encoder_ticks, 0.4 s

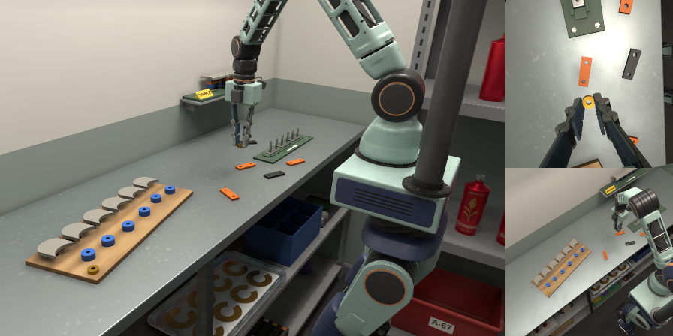R joints -8 35 -26 107 23 43 55, 495 -103 107, 0 1 -100, -100 -8 0, 19. Torso joints 418. Base. Camera -156 963 531, 46 -80 -38, -86 -51 6
1958,2446,1748,3264,2305,2541,2668,19,418,0,0,2048

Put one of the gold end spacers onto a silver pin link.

2124,2496,1746,3173,2312,2582,2540,10,418,0,0,2048
